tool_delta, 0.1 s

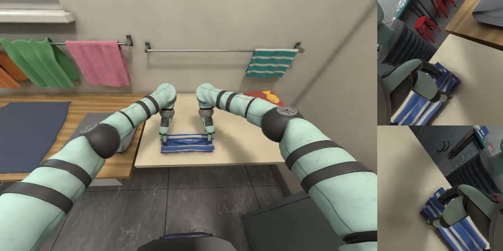R 99 491 382, -3 98 19, 19 19 -96, 41, tips 13 13 105, 18 66 106, 3 66 105. L -104 491 373, 1 98 19, 10 -19 98, 40, tips 13 -13 104, 17 -66 106, 4 -65 105. Base. Head -3 34. Camera 1271, 1 75 67, 100 -1 0

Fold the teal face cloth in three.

R500491500506500501501t500499500i500500499m500499500 L500508500494500500501t500500500i500499499m500500500 B500500500
